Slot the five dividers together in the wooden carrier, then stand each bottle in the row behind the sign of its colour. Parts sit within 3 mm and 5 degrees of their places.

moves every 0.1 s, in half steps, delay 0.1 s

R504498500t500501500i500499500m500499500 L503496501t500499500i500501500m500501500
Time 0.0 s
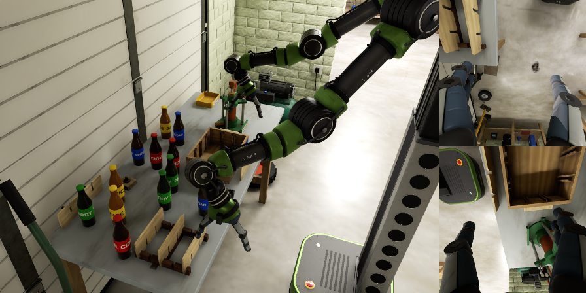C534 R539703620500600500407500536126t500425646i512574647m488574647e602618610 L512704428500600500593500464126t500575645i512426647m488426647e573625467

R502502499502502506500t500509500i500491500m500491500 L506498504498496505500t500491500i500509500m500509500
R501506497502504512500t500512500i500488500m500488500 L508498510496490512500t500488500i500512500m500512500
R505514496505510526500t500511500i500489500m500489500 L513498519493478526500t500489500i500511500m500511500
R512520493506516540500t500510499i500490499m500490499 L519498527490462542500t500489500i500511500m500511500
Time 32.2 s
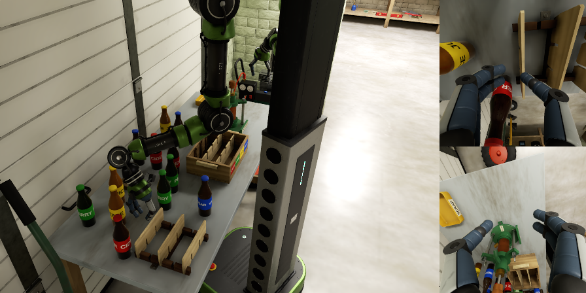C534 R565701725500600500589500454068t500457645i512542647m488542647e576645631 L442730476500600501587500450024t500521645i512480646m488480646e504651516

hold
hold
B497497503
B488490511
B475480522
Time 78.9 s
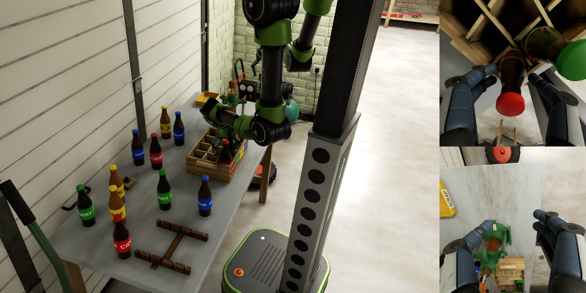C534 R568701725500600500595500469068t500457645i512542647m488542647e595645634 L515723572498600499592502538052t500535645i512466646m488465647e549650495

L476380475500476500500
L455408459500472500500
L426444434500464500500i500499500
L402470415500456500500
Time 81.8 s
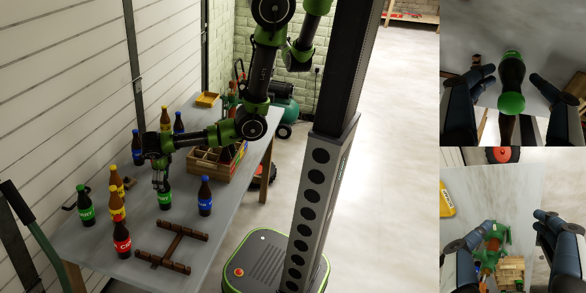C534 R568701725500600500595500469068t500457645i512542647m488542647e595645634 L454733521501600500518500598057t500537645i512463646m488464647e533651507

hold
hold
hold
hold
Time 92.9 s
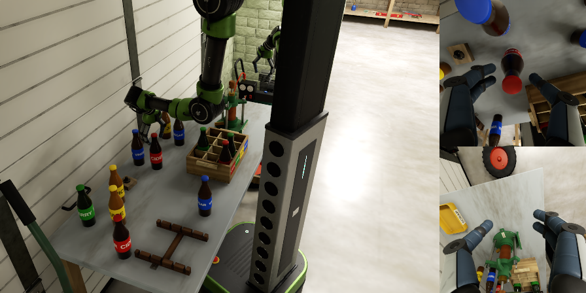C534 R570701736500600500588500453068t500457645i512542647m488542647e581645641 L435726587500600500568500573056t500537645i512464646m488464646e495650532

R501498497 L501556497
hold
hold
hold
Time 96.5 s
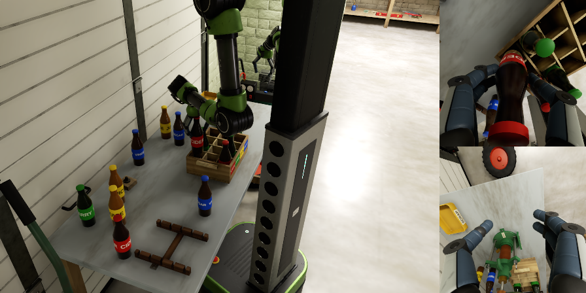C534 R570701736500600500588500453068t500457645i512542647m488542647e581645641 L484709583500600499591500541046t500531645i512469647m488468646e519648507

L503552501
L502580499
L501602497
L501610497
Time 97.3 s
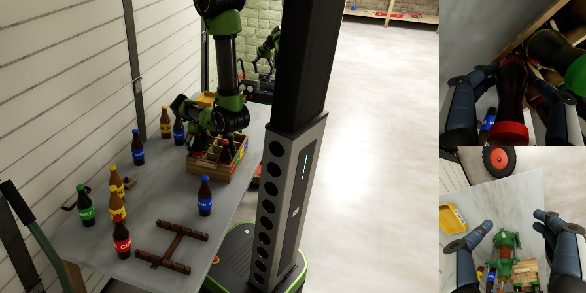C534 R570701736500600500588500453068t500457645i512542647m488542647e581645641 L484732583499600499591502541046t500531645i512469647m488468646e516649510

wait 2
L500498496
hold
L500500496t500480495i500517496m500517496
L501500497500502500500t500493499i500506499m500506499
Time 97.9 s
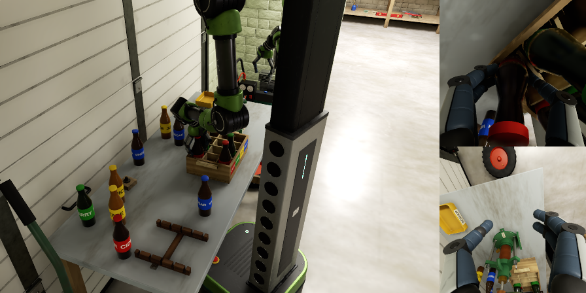C534 R570701736500600500588500453068t500457645i512542647m488542647e581645641 L484734583499600499591502541046t500532645i512469647m488468646e516649510

Lt500501500i500499500m500499500
Lt500502500i500498500m500498500
L501498497500502500500t500502500i500498500m500498500
L501482497
L499460498t500501500
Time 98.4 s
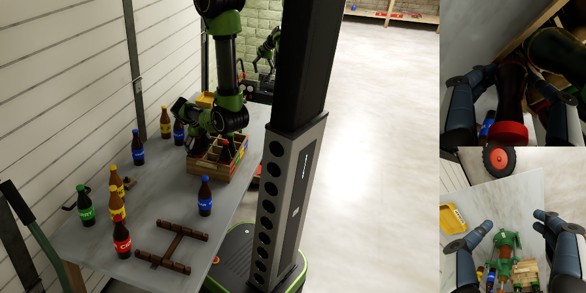C534 R570701736500600500588500453068t500457645i512542647m488542647e581645641 L484733583499600499592502540051t500534645i512466647m488465647e516649510

L499422498
L496390501i500499500
L485370510500496500500t500501500
L466368523500492500500
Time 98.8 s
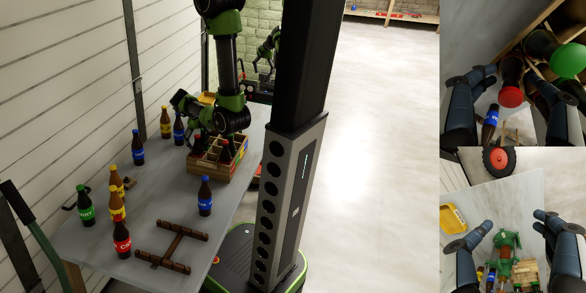C534 R570701736500600500588500453068t500457645i512542647m488542647e581645641 L484719584498600499592502540052t500535645i512466647m488465647e518649508

L432390540499488498500
L396418554499484498500
L365448557499482498500
L346470551500478500500t500501501
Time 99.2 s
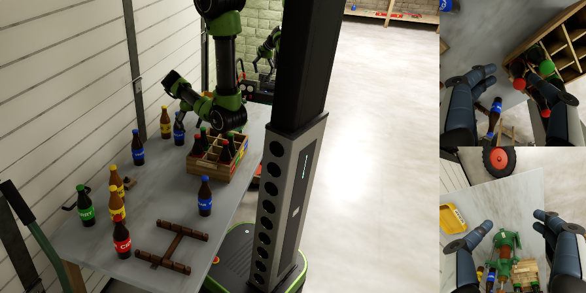C534 R570701736500600500588500453068t500457645i512542647m488542647e581645641 L471705591500600499589501546053t500535645i512465647m488465647e512651518

L336484540502478499500
L331492527502476499500
L328498513503476501500
L326502503501476502500
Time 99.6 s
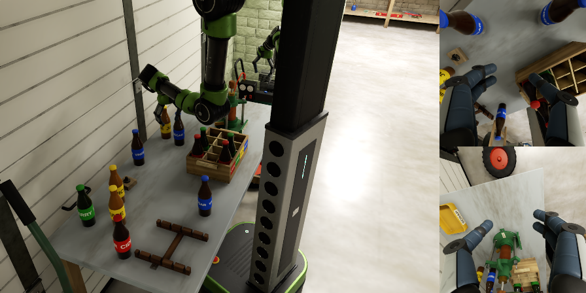C534 R570701736500600500588500453068t500457645i512542647m488542647e581645641 L445703597501600500582500557054t500536646i512465647m488465647e497650532

L329510489501478502500
L339518479501482502500
L371532473500486500500
L407540475501490502500
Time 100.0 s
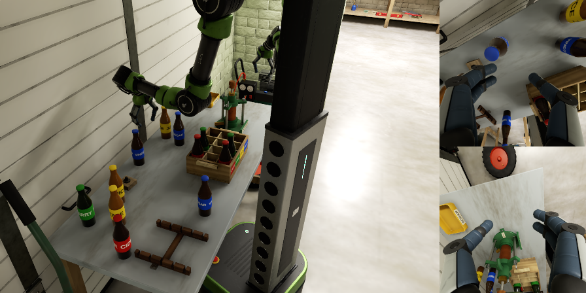C534 R570701736500600500588500453068t500457645i512542647m488542647e581645641 L420706596501600500576500565054t500536646i512465647m488465647e481647540

L451534482
L477520489501496502500
hold
hold
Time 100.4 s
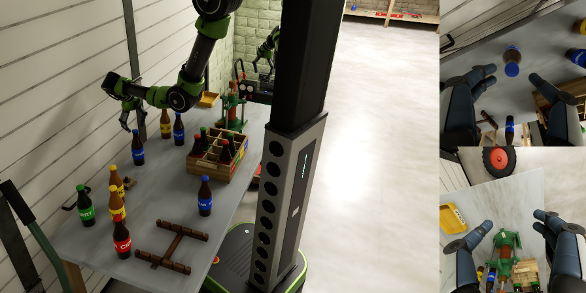C534 R570701736500600500588500453068t500457645i512542647m488542647e581645641 L413710594500600500574500568054t500536646i512465647m488465647e476645541

hold
hold
L499546498t500502500i500498500m500498500
L499594498
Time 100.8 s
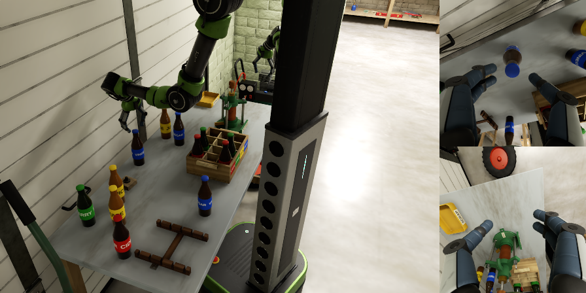C534 R570701736500600500588500453068t500457645i512542647m488542647e581645641 L413711594500600500574500568054t500536646i512465647m488465647e476645541

L501634497
L501642497
L501610497501500502500
L501568497
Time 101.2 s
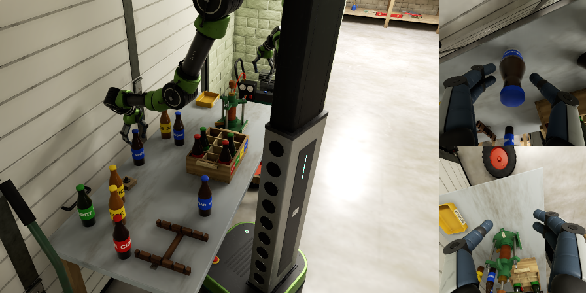C534 R570701736500600500588500453068t500457645i512542647m488542647e581645641 L413731594501600500574500568057t500538646i512464647m488463647e470642544

L501530497
hold
hold
hold
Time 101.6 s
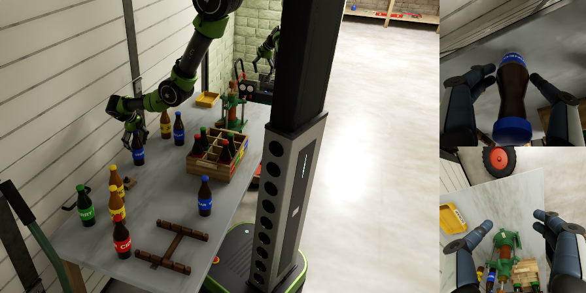C534 R570701736500600500588500453068t500457645i512542647m488542647e581645641 L413735594500600500574500568057t500538646i512464647m488463647e469642545

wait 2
L501500497t500495500i500505500m500505500
L501502497
Lt500495500i500505500m500505500
Lt500499500i500505500m500505500
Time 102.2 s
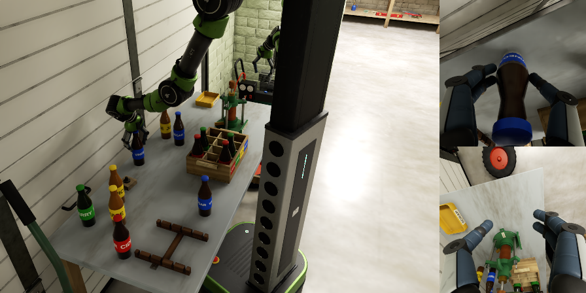C534 R570701736500600500588500453068t500457645i512542647m488542647e581645641 L413736594500600500574500568051t500535646i512467647m488466647e469641545

Lt500498500i500501500m500501500
Lt500488497i500508498m500508498
Lt500478493i500515496m500516496
L501498497t500471490i500521494m500521494
L501484497t500473491
L502468499t500473491i500522494m500522494
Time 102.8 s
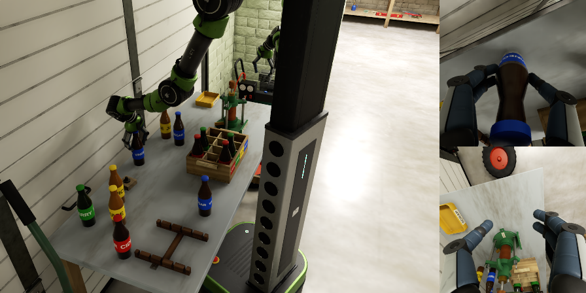C534 R570701736500600500588500453068t500457645i512542647m488542647e581645641 L413736594500600500574500568046t500532645i512469646m488468646e469642545

L508436504500502500500
L521408511500506500500
L551394528500512500500
L583396546500518500500
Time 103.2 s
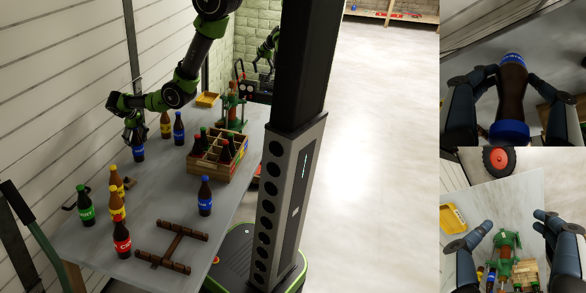C534 R570701736500600500588500453068t500457645i512542647m488542647e581645641 L415727595500600500574500567046t500532645i512469646m488468646e475644543

L610412561500522500500
L628426570500524500500
L641442569500526500500
L648454566500528500500
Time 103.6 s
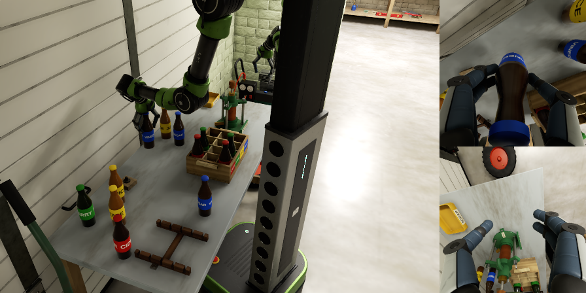C534 R570701736500600500588500453068t500457645i512542647m488542647e581645641 L431713604499600500582501558046t500532645i512469646m488468646e486648541

L653466562500530500500
L656476557499532498500
L659484550499532498500
L662490544501532497500
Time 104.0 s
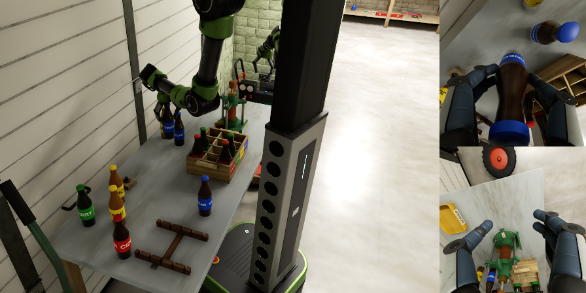C534 R570701736500600500588500453068t500457645i512542647m488542647e581645641 L454708614499600499590501544046t500532645i512469646m488468646e495649539

L665494537501530497500
L666496532502530499500
L667498525502528499500
L668500521502528499500
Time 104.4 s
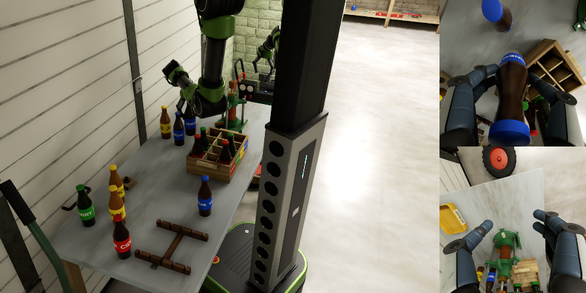C534 R570701736500600500588500453068t500457645i512542647m488542647e581645641 L480708621499600499596501529046t500532645i512469646m488468646e501650537

L666502515501524497500
L658502512501522497500
L637502507499518498500
L610502502499514498500
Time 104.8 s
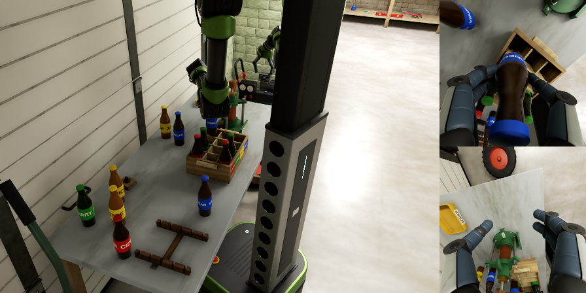C534 R570701736500600500588500453068t500457645i512542647m488542647e581645641 L505708623499600500599501516046t500532645i512469646m488468646e504651535

L570502499
hold
hold
L504496499502500499500
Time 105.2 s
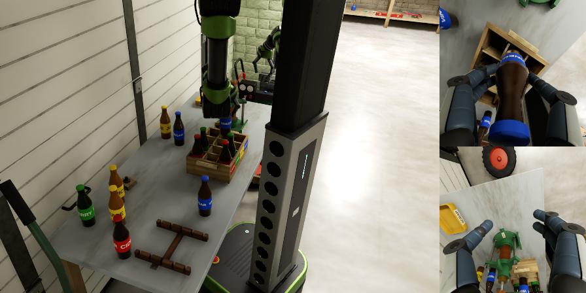C534 R570701736500600500588500453068t500457645i512542647m488542647e581645641 L516709623499600499599501511046t500532645i512469646m488468646e505651536

L501496497
hold
L501498497
L501506497
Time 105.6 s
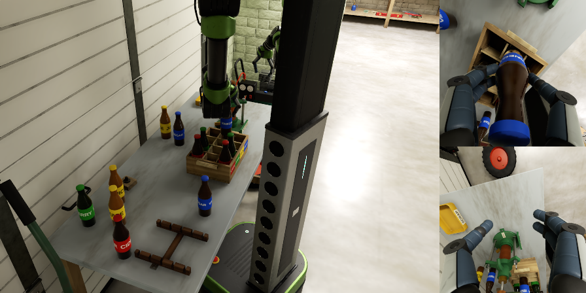C534 R570701736500600500588500453068t500457645i512542647m488542647e581645641 L517709624499600500599501511046t500532645i512469646m488468646e505651535

L504520499501500502500
L504550499
L502578499
L501602497
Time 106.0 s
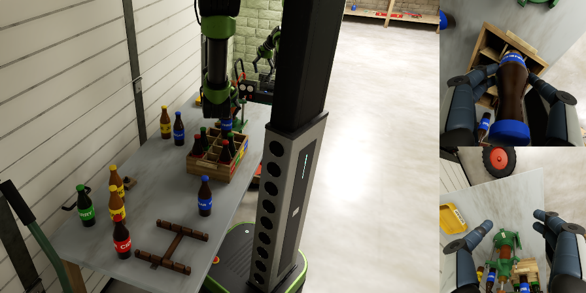C534 R570701736500600500588500453068t500457645i512542647m488542647e581645641 L517714624499600500599501511046t500532645i512469646m488468646e505651536

L499608498
L499592498
L499566498
L500538496
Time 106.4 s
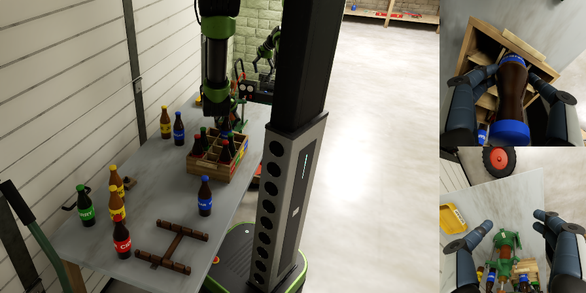C534 R570701736500600500588500453068t500457645i512542647m488542647e581645641 L517730624498600499599502511046t500532645i512469646m488468646e505650539

hold
hold
hold
hold
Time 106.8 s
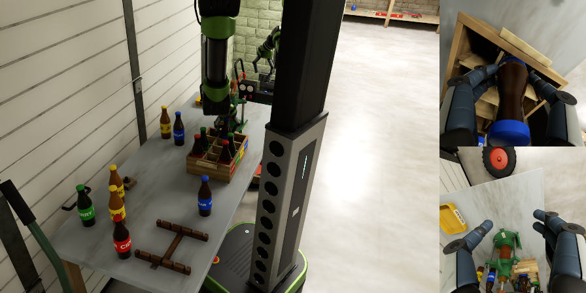C534 R570701736500600500588500453068t500457645i512542647m488542647e581645641 L517734624498600500599502511046t500532645i512469646m488468646e505650540

hold
L499500498t500480495i500517496m500517496
L499500498500502500500t500493499i500506499m500506499
Lt500501500i500499500m500499500
L501498497t500502500i500498500m500498500
L501488497t500503500i500497500m500497500
L501474497t500504500i500496500m500496500
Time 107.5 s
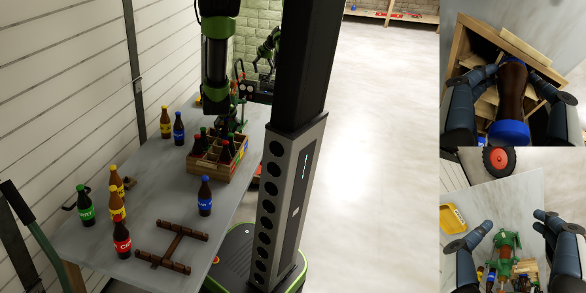C534 R570701736500600500588500453068t500457645i512542647m488542647e581645641 L517733624498600500599502510052t500534645i512466647m488465646e505650540

L500452496t500509500i500490500m500491500
L499432496i500492500m500493500
L497406497i500495500
L493390498m500499500
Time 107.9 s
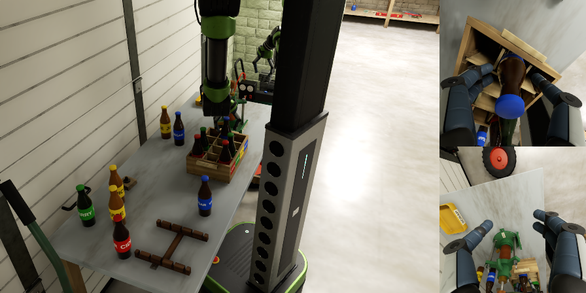C534 R570701736500600500588500453068t500457645i512542647m488542647e581645641 L517724624499600500599501510067t500542645i512458647m488458646e505650537

L483386500500498500500
L467396504500496500500
L441416509500494500500
L414438515500492500500
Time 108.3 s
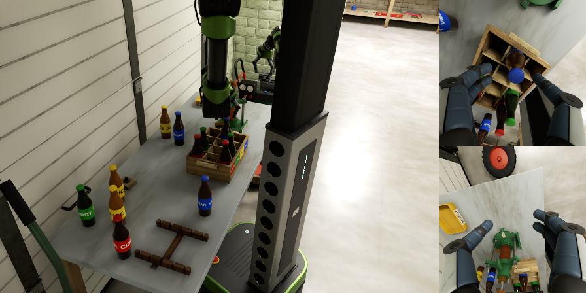C534 R570701736500600500588500453068t500457645i512542647m488542647e581645641 L513708625499600500599501512068t500543645i512458647m488458646e504650536

L385458524500490500500
L361472528500488500500
L345484532499488498500
L337492533500488500500
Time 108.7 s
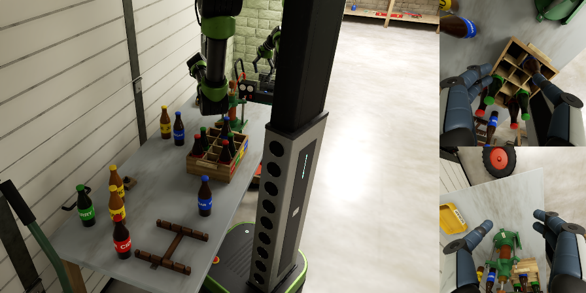C534 R570701736500600500588500453068t500457645i512542647m488542647e581645641 L494703629499600500598501517068t500543645i512458647m488458646e500649543

L337500533500488500500
L343506531500488500500
L360512526500490500500
L382520521500492500500
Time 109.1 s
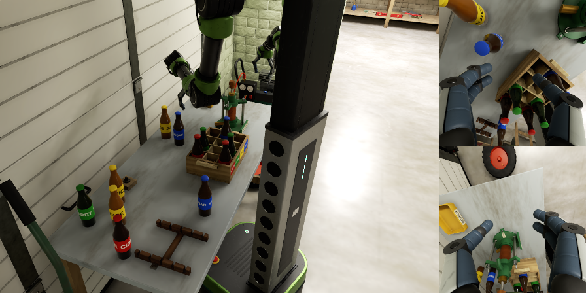C534 R570701736500600500588500453068t500457645i512542647m488542647e581645641 L469703635500600500597500524068t500543645i512458647m488458646e491646553

L414532515501494502500
L443538508
L471532502501496502500
hold
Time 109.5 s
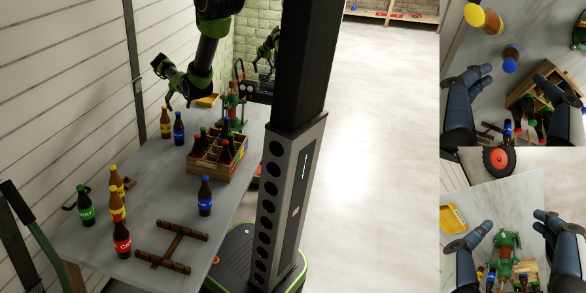C534 R570701736500600500588500453068t500457645i512542647m488542647e581645641 L458709637500600500597500526068t500543645i512458647m488458646e485643559

hold
hold
hold
L497546499t500495500i500504500m500504500
L498594501i500505500m500505500
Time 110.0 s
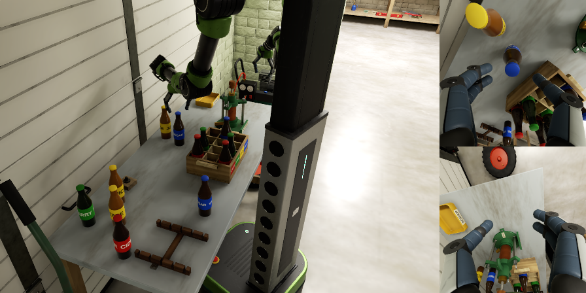C534 R570701736500600500588500453068t500457645i512542647m488542647e581645641 L457710637500600500596500527068t500543645i512458647m488458646e485643559

L498636501t500495500i500505500m500505500
L500644500502502499500t500495500i500505500m500505500
L501612497t500495500i500505500m500505500
L500572496t500495500i500505500m500505500
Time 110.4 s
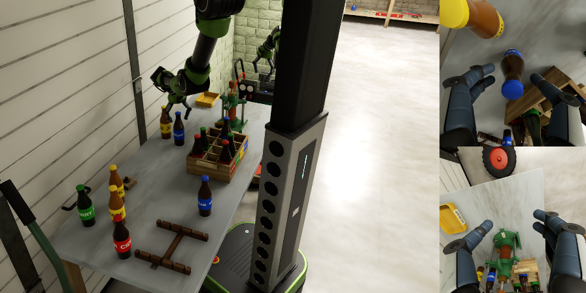C534 R570701736500600500588500453068t500457645i512542647m488542647e581645641 L457729638500600500596500527056t500537645i512464647m488464647e480638567

Lt500496500i500505500m500505500
Lt500500501i500505500m500505500
Li500505500m500499500
Li500501500m500501500
